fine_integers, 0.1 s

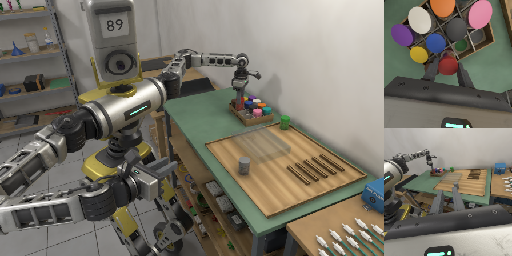R 370 -134 268, 0 98 -17, 100 0 0, 21. L 152 641 92, 0 0 -100, 19 -98 0, 43. Base. Camera 777 -518 705, -55 66 -51, 79 62 -5
37026,-13392,26823,-13382,-13337,-11221,2091,15230,64077,9168,31250,3025,-15,4281,0,0,0

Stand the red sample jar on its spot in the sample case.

37027,-13396,26822,-13383,-13340,-11234,2091,15228,64077,6968,31254,3014,19,3792,-1,-1,-3
